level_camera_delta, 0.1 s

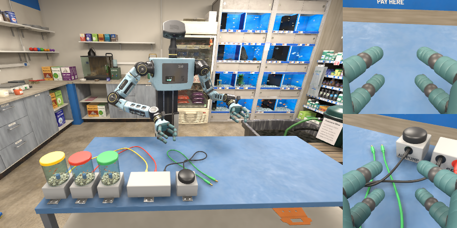R -1 423 755, 46 32 -83, -87 0 -49, 36, tips 19 -26 131, 19 26 131, -19 26 131, -19 -27 131. L 439 368 906, 9 32 -94, -100 0 -10, 36, tips 19 26 131, 19 -26 131, -19 -26 131, -19 26 131. Base. Camera 1411, 0 35 94, 100 -1 0

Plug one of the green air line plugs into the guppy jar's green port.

R500510500500500500478t500512499i500485497m500485497r500515498 L500500500500500500501i500500500r500500500 B500500500
